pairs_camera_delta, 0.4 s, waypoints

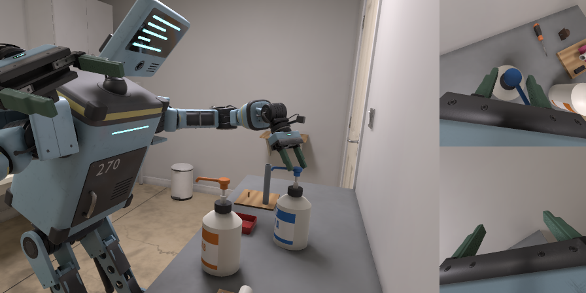R -175 -78 394, 91 24 -34, -42 54 -73, 110. L 257 65 1024, 31 89 -34, -84 8 -54, 54. Base. Camera 1329, 4 -98 -21

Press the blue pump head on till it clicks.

R: position x=+0 y=+0 z=+0 | L: position x=-41 y=-72 z=+9 | base forward=+0 left=+0 turn_left=+0.0
